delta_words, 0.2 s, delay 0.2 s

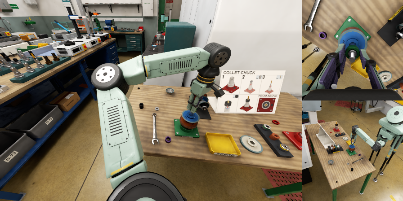R 217 356 363, 0 100 0, 82 0 57, 32. Base. Head -7 41. Camera 556, 0 66 75, 100 0 0

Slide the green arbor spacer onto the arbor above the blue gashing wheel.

R down 39 close 5 B500500500
